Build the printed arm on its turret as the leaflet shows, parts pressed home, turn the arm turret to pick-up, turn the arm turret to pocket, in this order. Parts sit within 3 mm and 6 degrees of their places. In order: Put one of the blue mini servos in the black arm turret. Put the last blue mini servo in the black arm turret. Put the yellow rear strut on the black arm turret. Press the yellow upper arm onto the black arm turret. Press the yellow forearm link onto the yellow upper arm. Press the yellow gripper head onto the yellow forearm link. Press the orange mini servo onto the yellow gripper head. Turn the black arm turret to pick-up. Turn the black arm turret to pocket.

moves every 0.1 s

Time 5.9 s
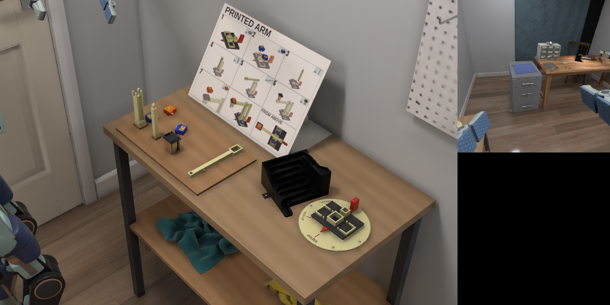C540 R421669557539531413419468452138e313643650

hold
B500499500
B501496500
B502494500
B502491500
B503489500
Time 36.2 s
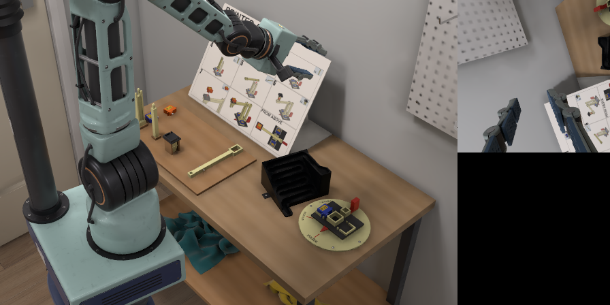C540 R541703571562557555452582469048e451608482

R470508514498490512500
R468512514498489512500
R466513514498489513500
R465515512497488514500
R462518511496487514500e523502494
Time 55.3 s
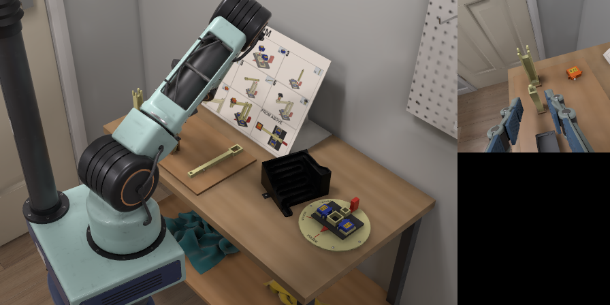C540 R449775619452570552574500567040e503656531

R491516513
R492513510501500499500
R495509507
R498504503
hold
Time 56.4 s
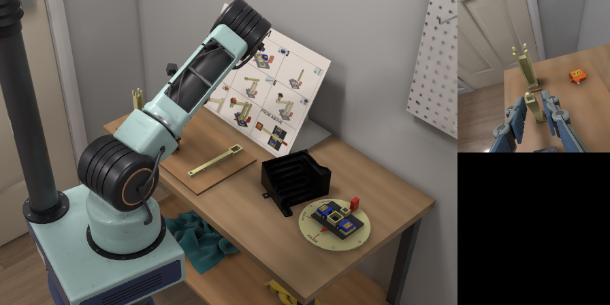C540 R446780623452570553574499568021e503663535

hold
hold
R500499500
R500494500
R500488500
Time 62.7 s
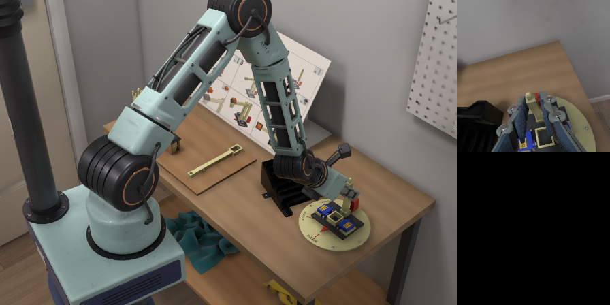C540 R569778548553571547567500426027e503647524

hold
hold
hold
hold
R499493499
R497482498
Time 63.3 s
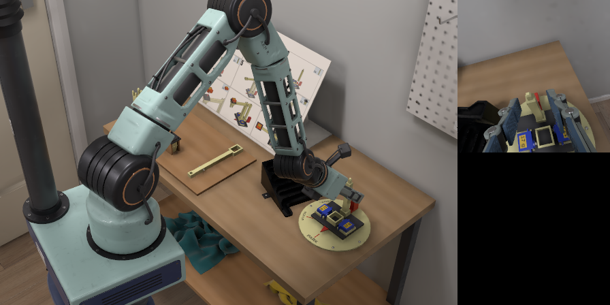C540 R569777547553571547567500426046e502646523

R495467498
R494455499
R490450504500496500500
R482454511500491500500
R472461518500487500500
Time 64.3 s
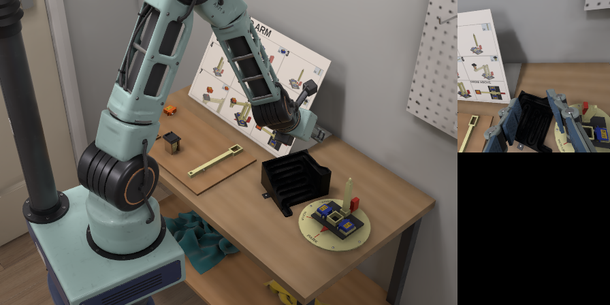C540 R541745563533570563589499454046e480619504

R454506531501483500500
R454509531501483501500
R455510530501483501500
R455511530500483500500
R454511531500483500500
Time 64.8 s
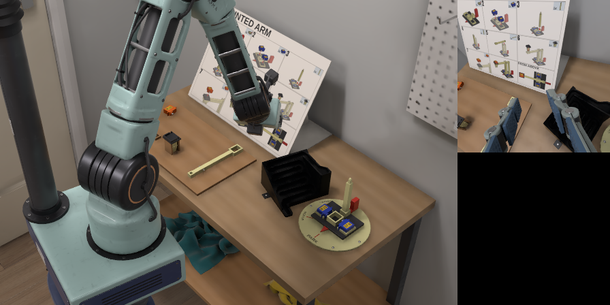C540 R516750580512570570599499484046e478621510

R455511530501483500500
R454511530501483500500
R455511530500483500500
R454512530500483501500e502512517
R455511530501483501500
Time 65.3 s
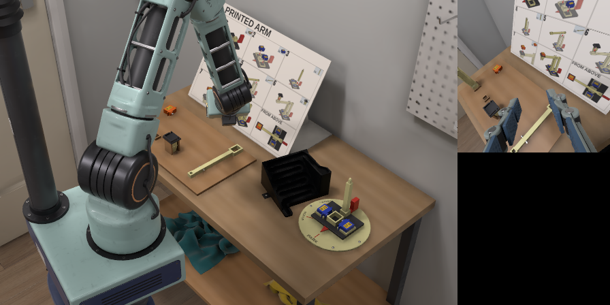C540 R491756596490570571599499515046e477627520

R456511529501483500500
R454511529500483500500
R454511529500484500500
R456511529501484501500
R455511530501483501500
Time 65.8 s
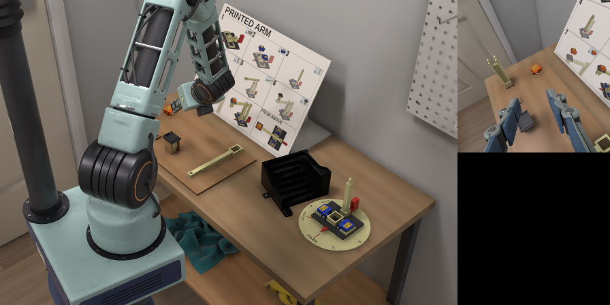C540 R466762612468569565589499545046e476635531

R455511529500483500500
R456511528500485500500
R457511528501487500500
R465512525501491500500
R474512519500495500500
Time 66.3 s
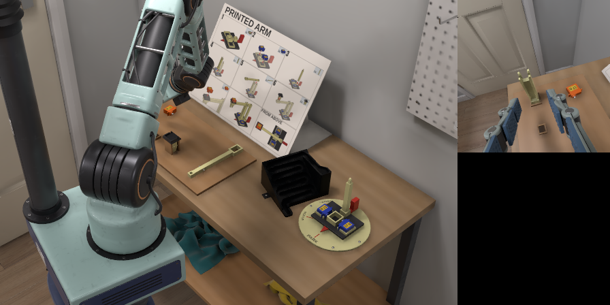C540 R443768627452569555575499566046e471647542

R486509511
R495504505
hold
hold
hold
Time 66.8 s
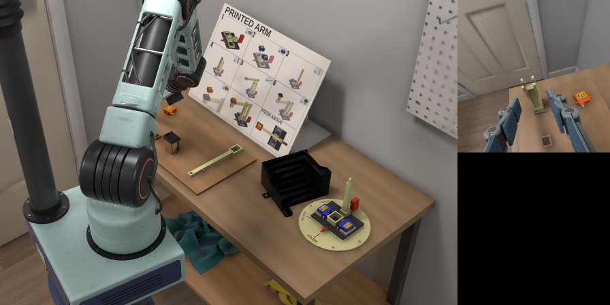C540 R440771630452569554574499567046e470650544

R496507504
R490514509
R487518513
R488516513
R491513510
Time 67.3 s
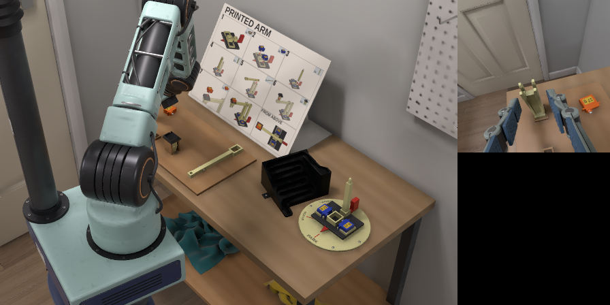C540 R435777635451569554574500567046e468656549

R493509507
R497504503
hold
R501500500
hold
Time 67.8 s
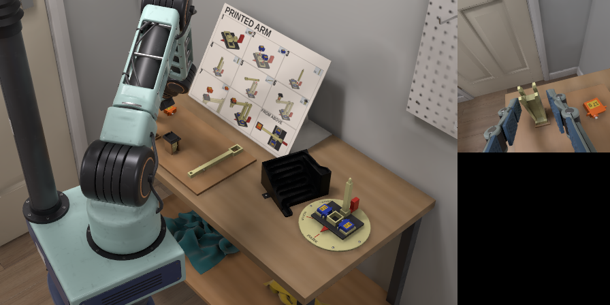C540 R433780636452569554574499567046e467659550

R500500500500500500460
R500500500500500500460
R500500500500500500460
R500500500500500500461
hold
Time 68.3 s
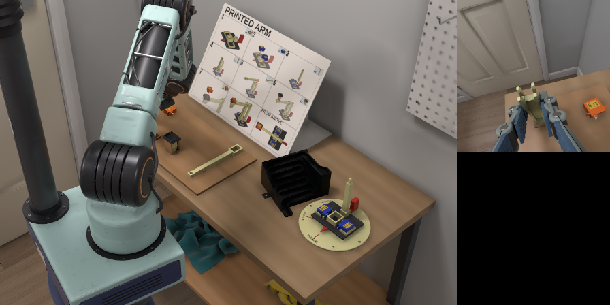C540 R433780637452569554574499567021e467659550

hold
R500499500
R500495500
R500488500
R500480500
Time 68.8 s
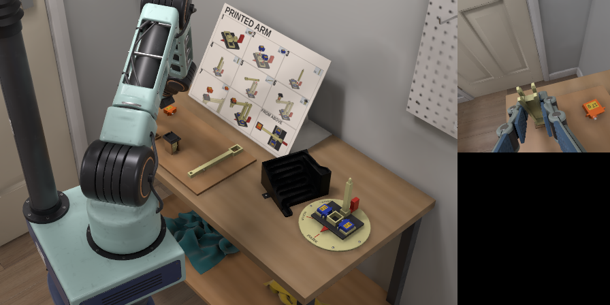C540 R433778637452569554574499567021e467657549

R501472499
R509465494500503500500
R518461487500507500500
R529467479500511500500
R537478473499513500500
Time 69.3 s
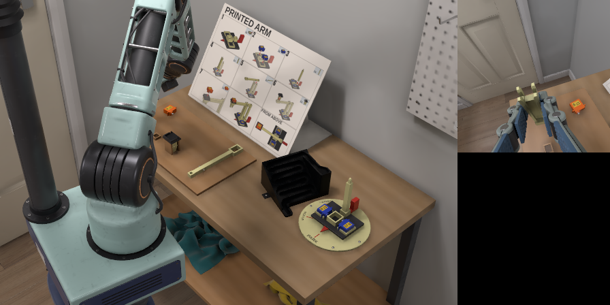C540 R441760631458569559580499559021e467641539

R542488469499515500500
R543493468500515500500
R545495467500515500500
R544497467500515500500
R545498467500516500500
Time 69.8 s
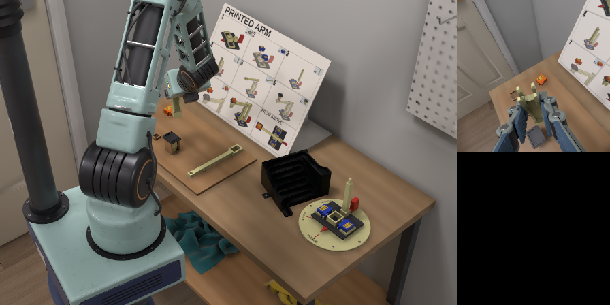C540 R464755614475569568594499535021e470630527

R545499467500516500500
R544499468499515500500
R544499468499515500500
R544498468500515500500
R544498468500516500500
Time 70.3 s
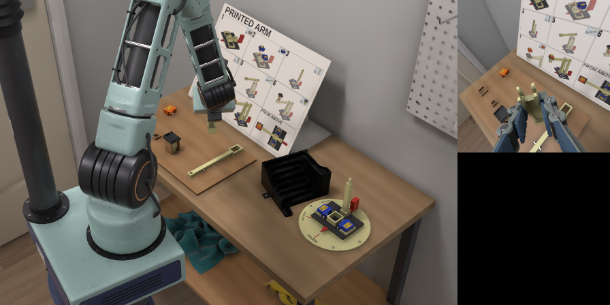C540 R488755596495569572600500507021e472625520

R544498467500516500500
R545498467500516500500
R544498467500515500500
R544499467499515500500
R544498467499516500500
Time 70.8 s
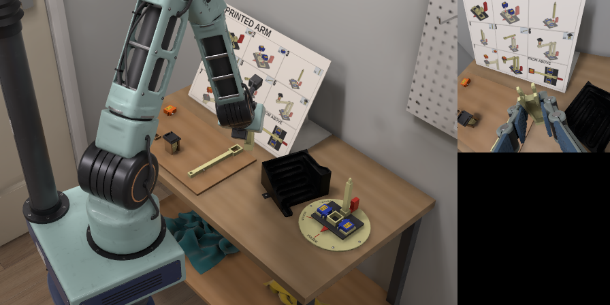C540 R512754578515569571598501478021e476623514

R544498467500516499500
R544498467500515499500
R545499466500516500500
R544499466500516500500
R544500466500516500500
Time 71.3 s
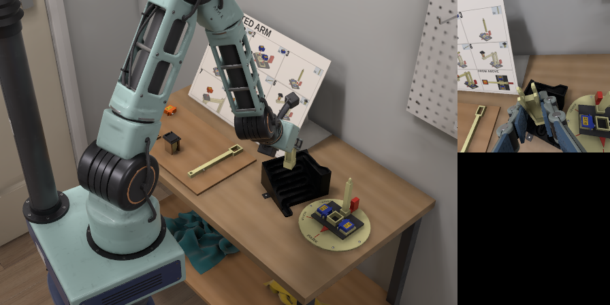C540 R536753560535569564587501451021e482623510

R544501468500515500500
R545504467499515500500
R542510467499515499500
R538518470500515499500
R524531481500511499500
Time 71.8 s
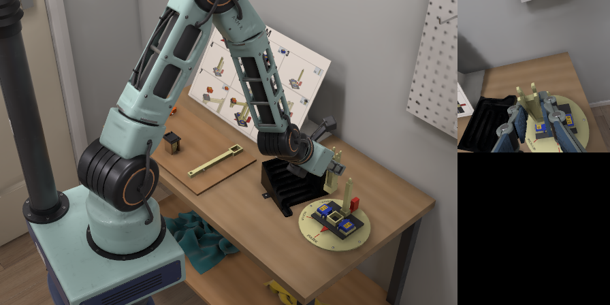C540 R559757543551569552571501429021e491628511

R510539493500506500500
R501536499
R499524500e509524521
R499512500e502513514
Re499504505
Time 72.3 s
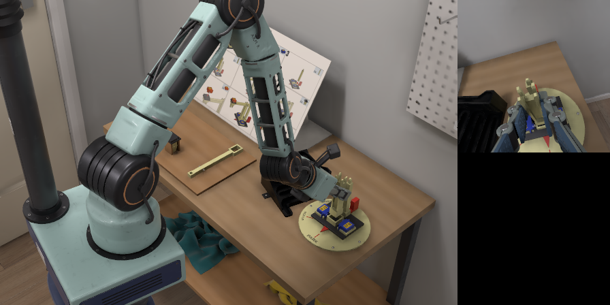C540 R562773541553569549567501426021e499642522

R500500500
hold
hold
R500502500
R500505500
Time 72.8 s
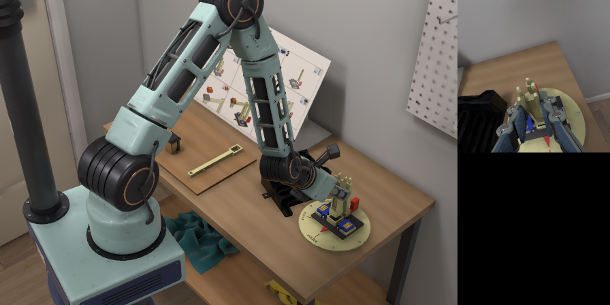C540 R562773541553569549567501425021e499642522

R501505500
R501504500
R500504500
R499505500
R500506500
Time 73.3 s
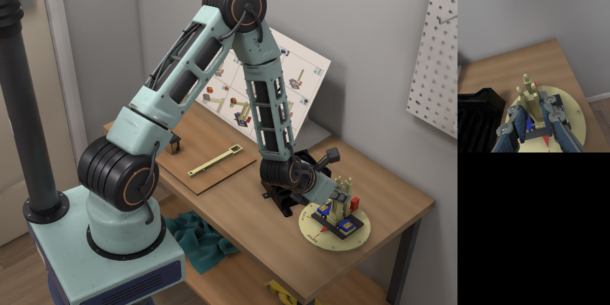C540 R562776541553569549567501425021e500645524

R500507500
R500508500
R500507500e499509510
Re497506508
R499503500499500499500
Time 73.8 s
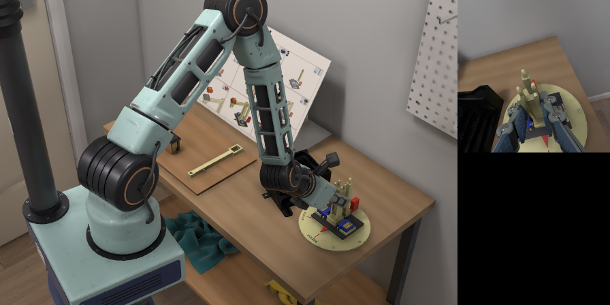C540 R562778541554569549567501426021e501648527

hold
hold
R500508499
R500512499
R500515500
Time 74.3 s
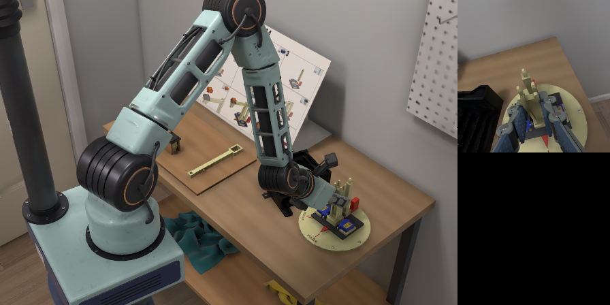C540 R562779541555568549567501425021e501650528

R500516500
hold
hold
R500510500
R500503500
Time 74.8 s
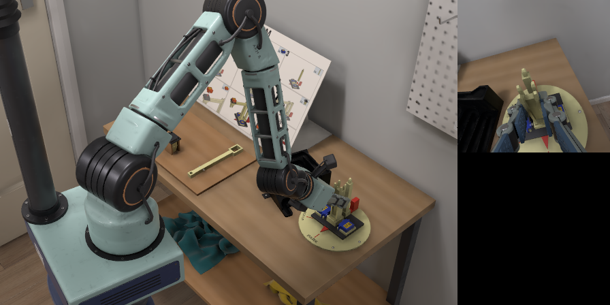C540 R562779541555567550567500425021e501651528

R500500500
R500497500
R500496500
hold
hold
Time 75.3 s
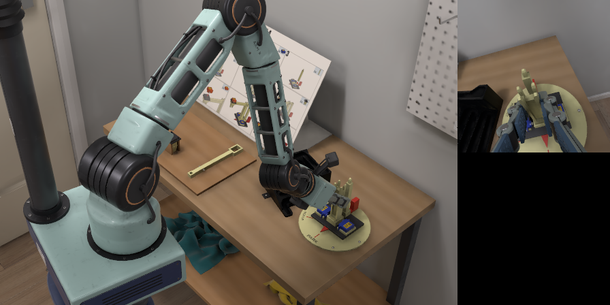C540 R562779541554569548567500425021e500649527

R500496500500500500517
hold
hold
R499502499
R498495498
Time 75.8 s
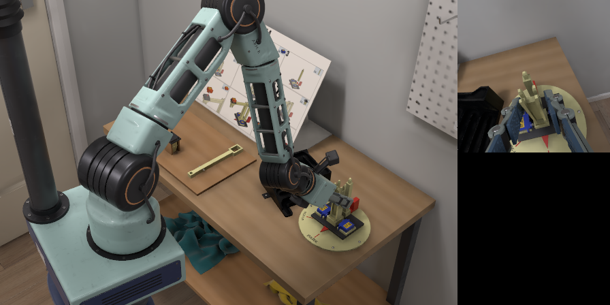C540 R562777541554569548567500425038e500648527

R497483497
R496468497e486468480
R497457498
R497452500500503501500
R497455502499508501500
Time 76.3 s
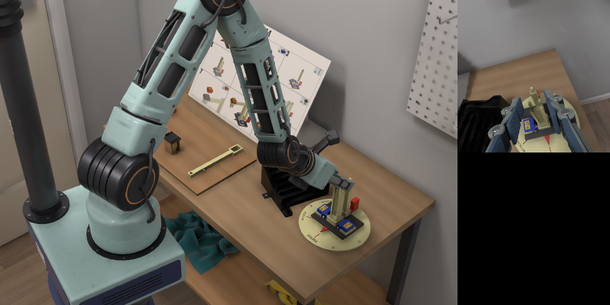C540 R560760540555569547565500424038e490631516

R497462503499513501500
R496472503499517502500
R496478504498518502500
R494479505498518502500e456493509
R492480506499518502500e452500517
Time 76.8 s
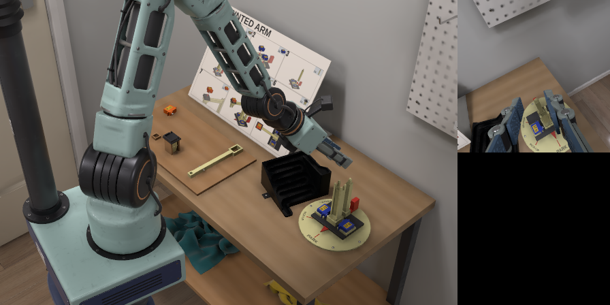C540 R558744542563572528541500409038e468620512

R491481508499519502500e448507524
R490483510499519502500e447514528
R488485512500519502500e448519530
R487487513500519501500e451525531
R486491514499518501500e457529530
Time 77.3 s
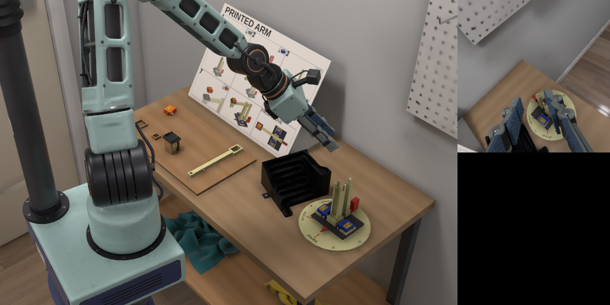C540 R551736547565576505507501400038e441626525

R484496515499518502500e463532528
R483500515500518502500
R483502515500518502500
R484504514501518502500
R484507514501518503500
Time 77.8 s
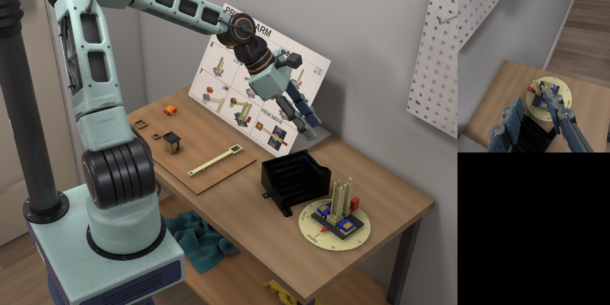C540 R542735555559579484473501404038e426642538

R484509514501518503500
R484510514501518503500e498527519
R484510513501518502500
R485511512501518502500
R485512512502518503500
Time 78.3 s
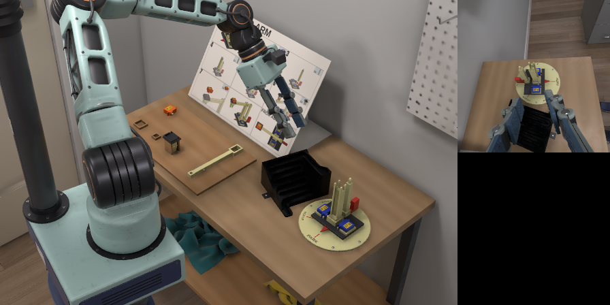C540 R533740562547582467442500418038e426656547

R485512512502518503500
R485512513502518502500
R485513513502518502500e512519511
R486514512503518502500e513518510
R487513512503518502500e514516509
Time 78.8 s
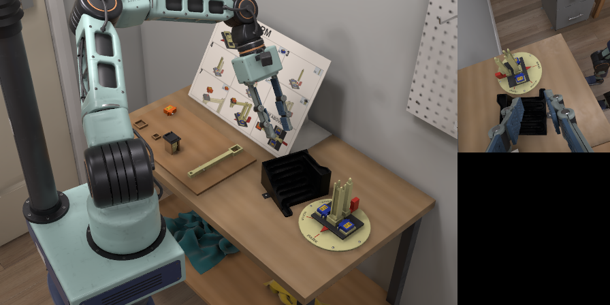C540 R525747568531584456418500443038e432666553

R486513512503518502500
R485514512503518502500
R486514512503518501500
R486513512503518501500
R486513512503519501500
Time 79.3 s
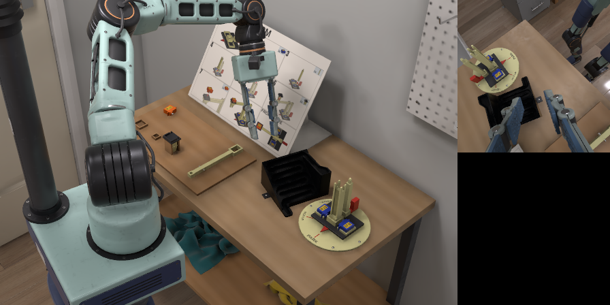C540 R517754575514587453404501474038e439673557

R486513513503518501500e512511504
R486514513503518501500e510511503
R485514512504518501500e509509503
R485513512504518500500
R486513512503518500500
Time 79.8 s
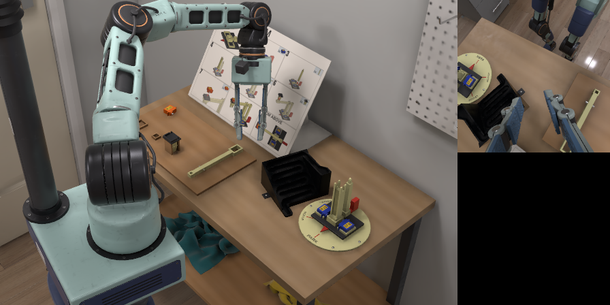C540 R509761581497590456400501508038e445678559

R486513513503518500500
R486513513503518500500
R485513513503518500500
R486514513503518499500e501506501
R487514513503519499500e498506500
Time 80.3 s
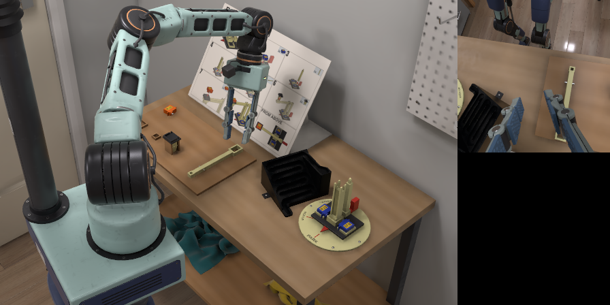C540 R501768589484592463409501541038e448681559

R486513513503519499500e497505500
R486513512503518499500
R485515513503518498500
R483516514503518498500
R484518513502515498500
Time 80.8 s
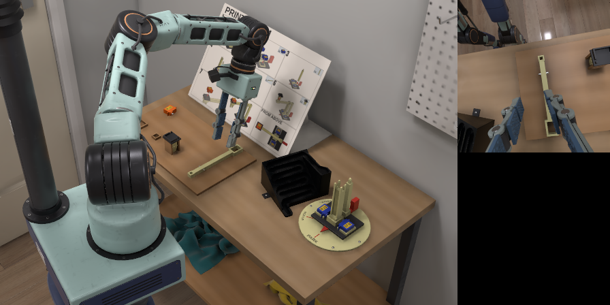C540 R493776596476594475428500569038e446684560

R487519507501509499500
R492515503
R496507501501501500500
hold
hold
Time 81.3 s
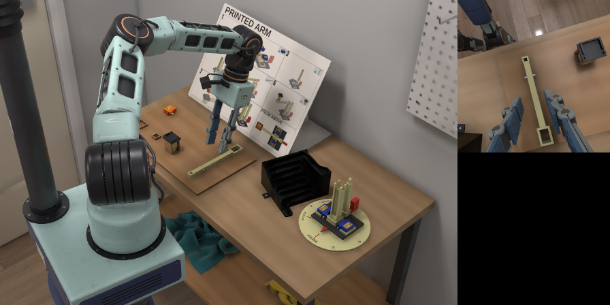C540 R489782598475594478434500575038e444686560

R497508497e496507501
R494517494500500501500
R492523493
R493522494500500501500
R495518495
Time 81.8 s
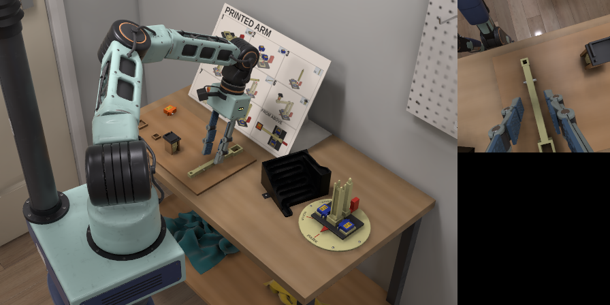C540 R486791595474594478434499575038e442690560

R497513496
R498506498
R499501500
hold
hold
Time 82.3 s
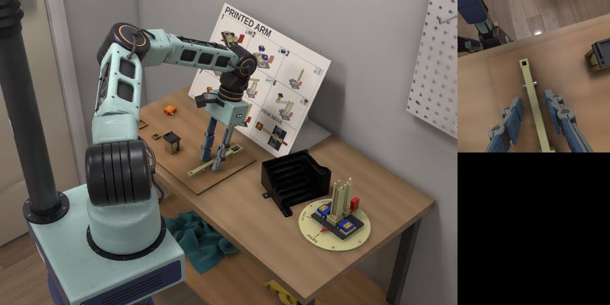C540 R485794594474594478434499575038e442691560

R500500500500500500462
hold
hold
hold
hold
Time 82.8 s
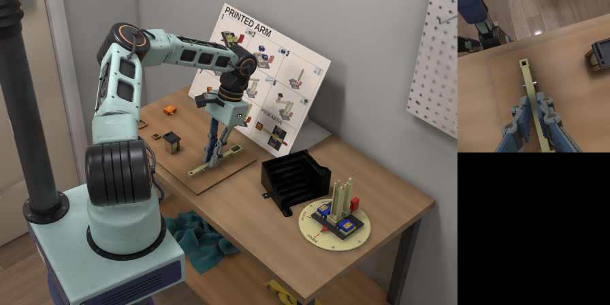C540 R485794594474594478434499575011e442691560

hold
R500499500
R500492500
R500483500500499500500e495493499
R501473499500496500500
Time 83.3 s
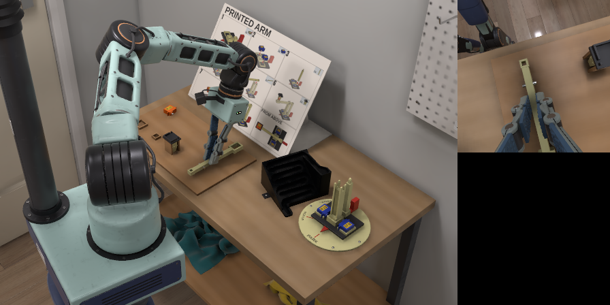C540 R485790594474594478434499575011e441689560

R502469498499492500500
R505472496499487500500
R508480494499483500500
R509485492499481500500e497495499
R511487491500481500500e495497499
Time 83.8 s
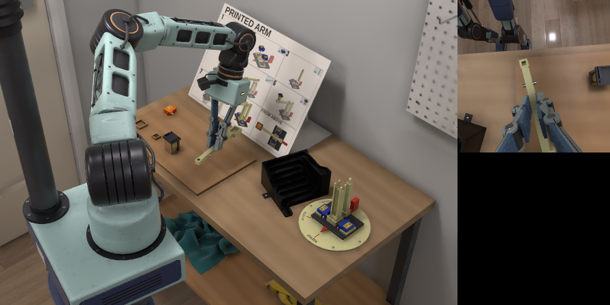C540 R488778592480594472417500556011e439682559

R512489490500482500500
R512490490500482500500
R513491490499481500500
R513491489499481500500
R514492489500481500500
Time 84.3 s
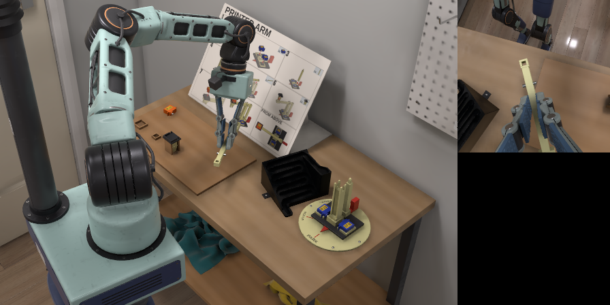C540 R495772586491594467403499524011e437679558

R514493489500482499500e492493497
R514494488500482499500e491497498
R514494489499481500500
R514494489499481500500
R514494488500482499500
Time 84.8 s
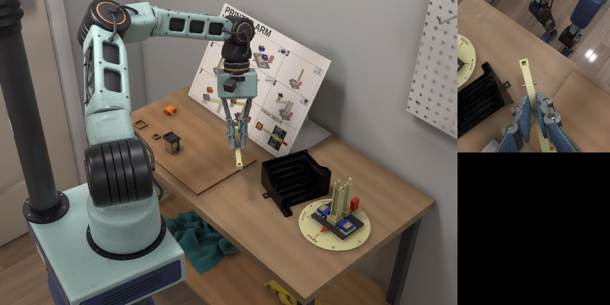C540 R503769580503594466401499490011e433675556

R514494488500482499500
R514495489500482500500
R514496489500482500500e494492496
R514496488500481499500
R514495488499481499500
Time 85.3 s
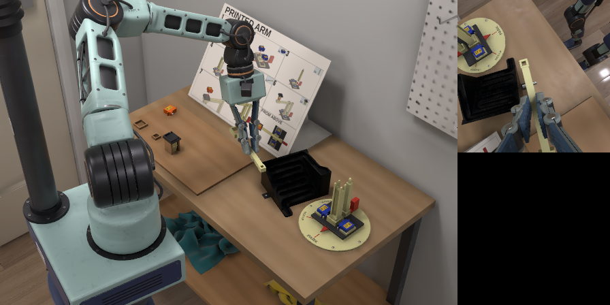C540 R511766574515594470410500456011e430669554

R514495489499482500500
R515496489500482500500
R515496488500482500500e498487494
R514496488500482499500
R514496489500482499500
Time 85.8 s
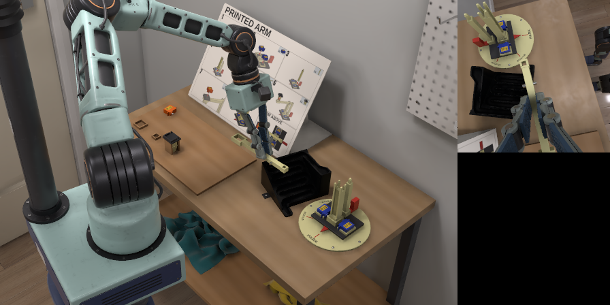C540 R519764567524594476430500428011e430661550

R514496489500482500500
R515496488500481500500
R514496488500482500500e509481492
R514495489500482500500e510482491
R514496489500481500500e514479489
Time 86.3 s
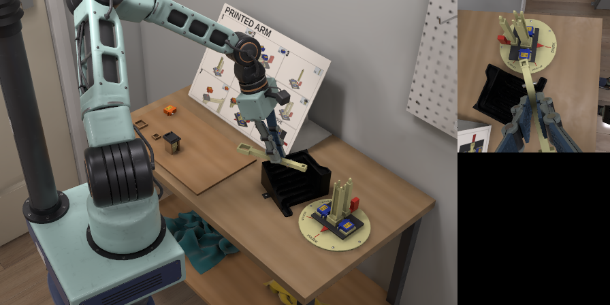C540 R526762561531594486459500409011e435650546

R514497488499481500500e518477487
R514496488500482500500e521476486
R514496488500482500500e524475484
R514496488500482500500e531473479
R514497488500482500500e536472475
